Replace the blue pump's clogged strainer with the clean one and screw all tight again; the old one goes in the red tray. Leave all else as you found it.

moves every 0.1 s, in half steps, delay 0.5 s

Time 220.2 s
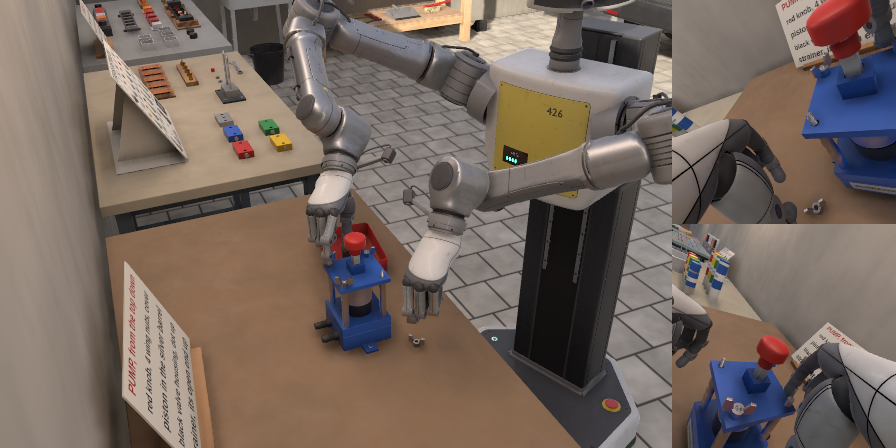C530 R494661498503596472460476412043t512511630i517594632m507547580r489544571e484585613 L529678474500600500548500588013t516470622i518429623m507453581r489457571e616594457

R501498517i500494500
R507498516
R510498516i500493499
R511498512i501493499
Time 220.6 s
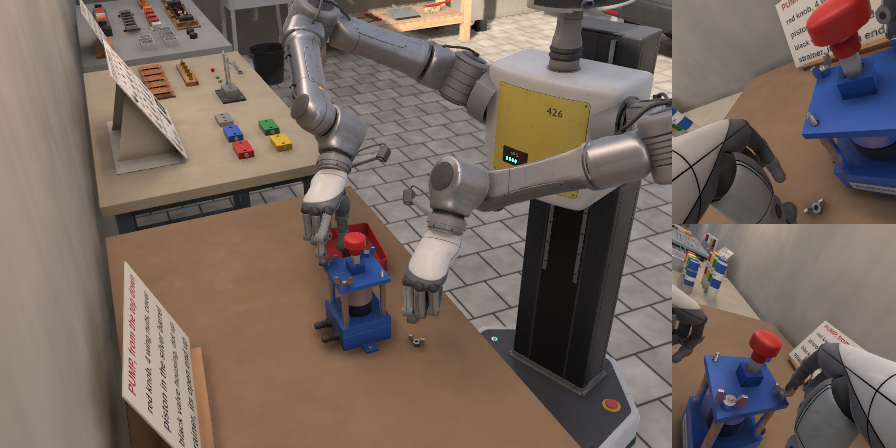C530 R492662501503596472460476412044t512511630i516596632m507547580r489544571e484585615 L529678474500600500548500588013t516470622i518429623m507453581r489457571e616594457

R515498507i501493499
R519498506
R519498503i501496500
R517498499i502497501
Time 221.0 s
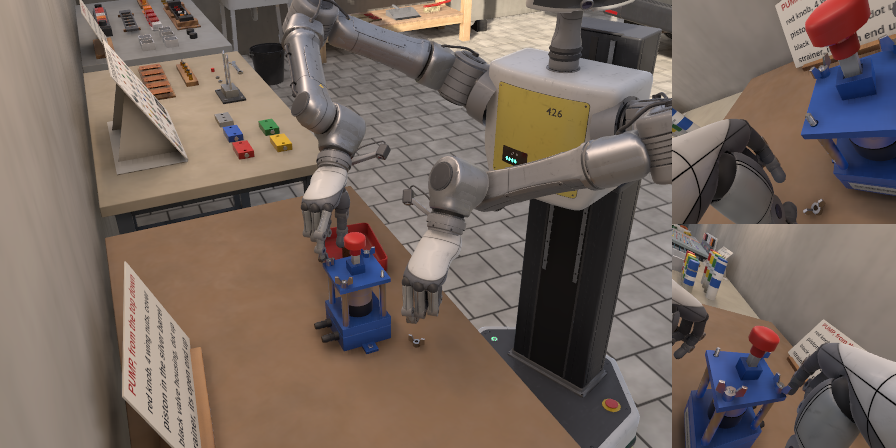C530 R492662503503596472459476412043t512511630i515594632m507547580r489544571e484585618 L529678474500600500548500588013t516470622i518429623m507453581r489457571e615594457

R518500494i502499501
R515500492i501500501
R513500490i501501500
R510498488i501502500
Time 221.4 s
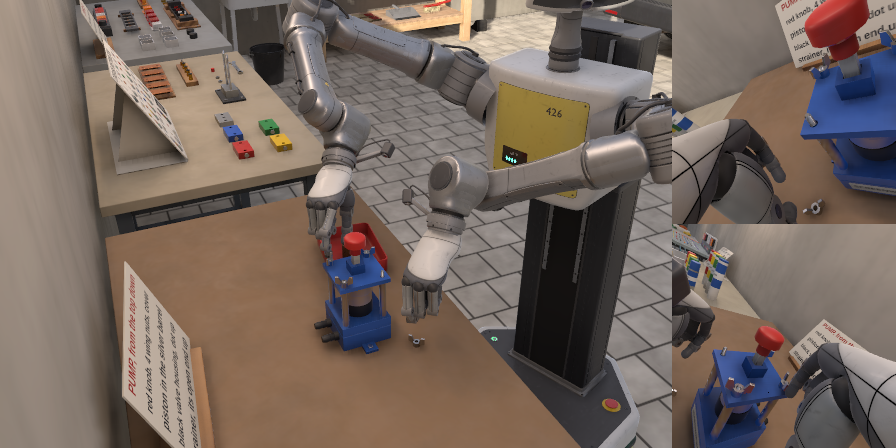C530 R495661505503596472459476412040t512511630i515588630m507547580r489544571e484584619 L529678474500600500548500588013t516470622i518429623m507453581r489457571e615594457

R509498487
R504498485i501504500
R502500486
Ri501505501
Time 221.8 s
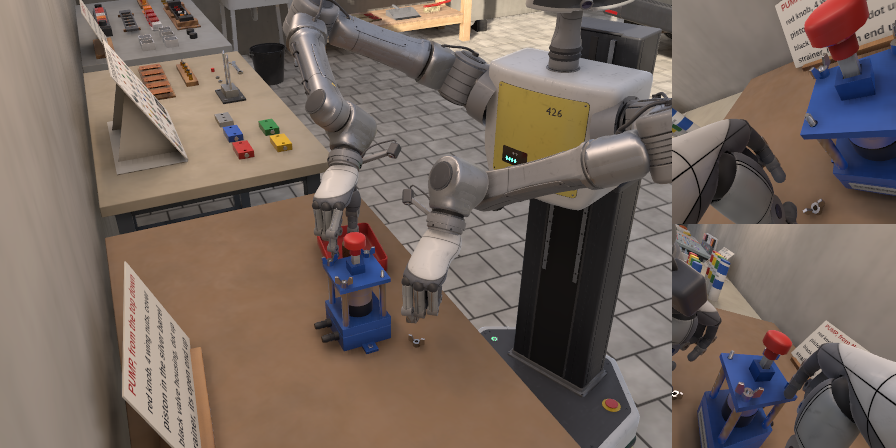C530 R497662504503596472459476412040t512511630i516587631m507547580r489544571e484584617 L529678474500600500548500588013t516470622i518429623m507453581r489457571e615594457

Ri501506501
hold
R500500500i500505500
hold
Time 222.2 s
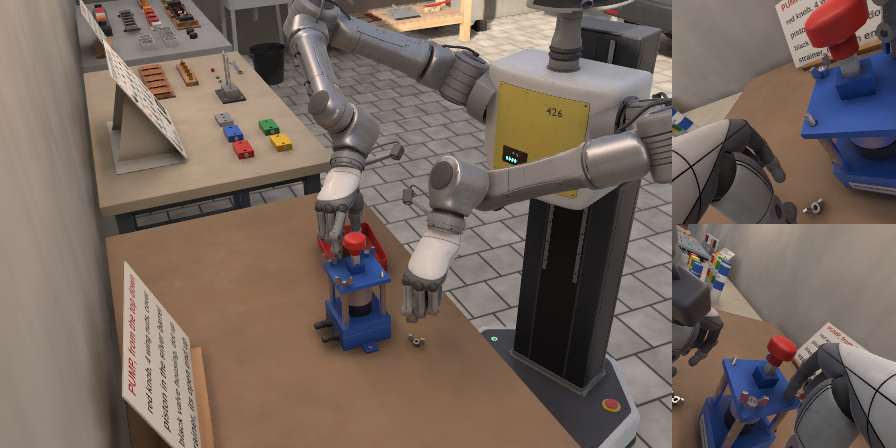C530 R498661501503596472459476412040t512511630i517587631m507547580r489544571e484584614 L529678474500600500548500588013t516470622i518429623m507453581r489457571e615594457

Ri499505499
L501500498
Ri498504499
hold
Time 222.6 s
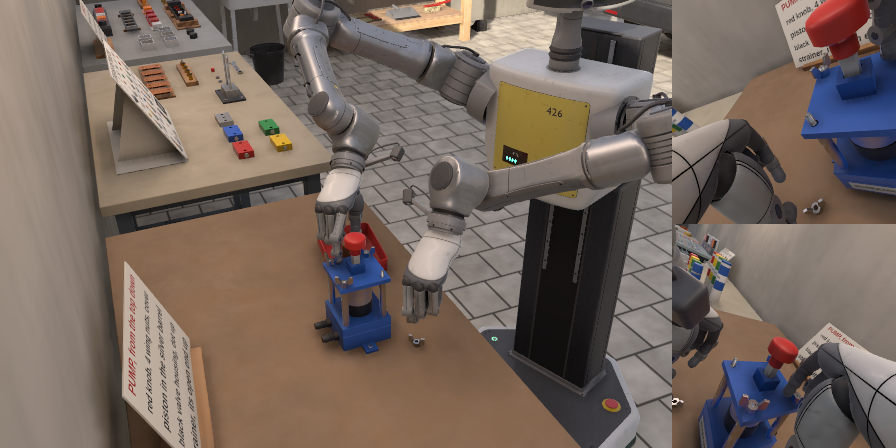C530 R498661500503596472459476412041t512511630i518590632m507547580r489544571e484585613 L529678474500600500548500588013t516470622i518429623m507453581r489457571e615594457

hold
hold
hold
R495498496i499502500
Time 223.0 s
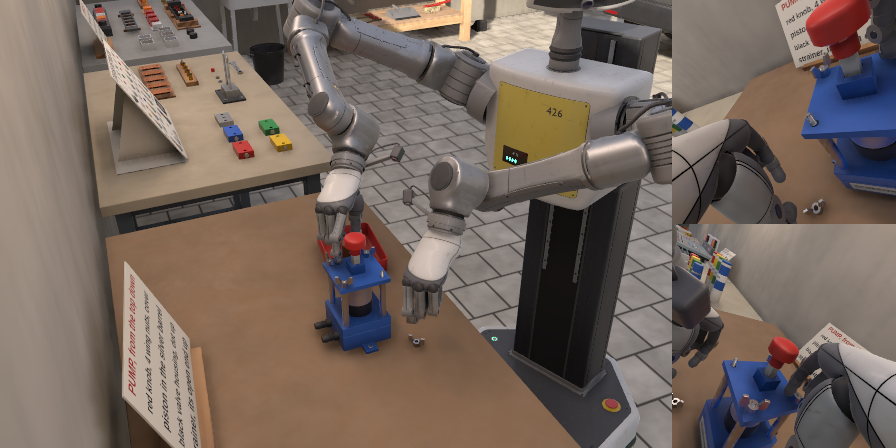C530 R498662500503596472460476412042t512511630i517591631m507547580r489544571e484585613 L529678474500600500548500588013t516470622i518429623m507453581r489457571e616594457

R491498492
R488498492
R485500496
R483500499
R483500501
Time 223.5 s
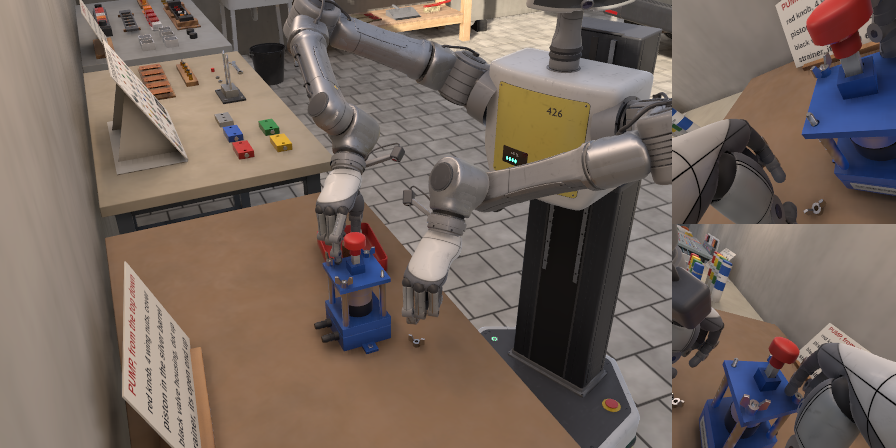C530 R499662500503596472460476412042t512511630i516592631m507547580r489544571e484585613 L529678474500600500548500588013t516470622i518429623m507453581r489457571e616594457

R482500506
R482500509i498501501
R485500511
R488500514
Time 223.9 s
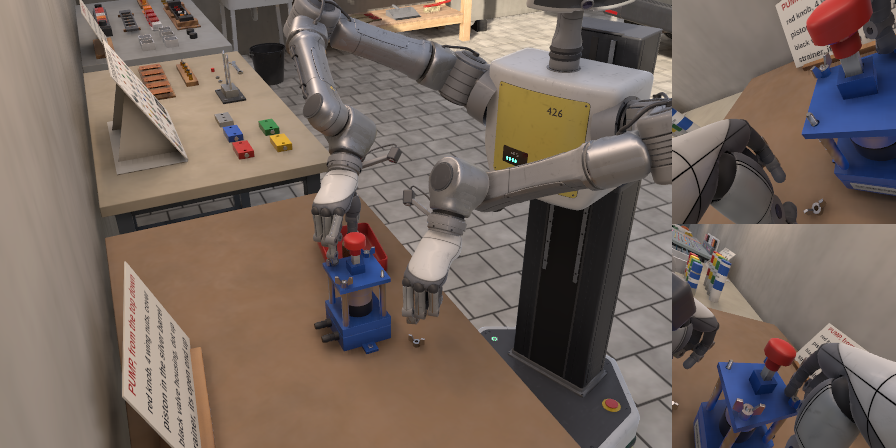C530 R497661498503596472460476412042t512511630i516590631m507547580r489544571e484585612 L529678474500600500548500588013t516470622i518429623m507453581r489457571e616594457

R491500516i499497500
R494500519i499496499
R497500519i500495499
R503500518i500495499e500496506
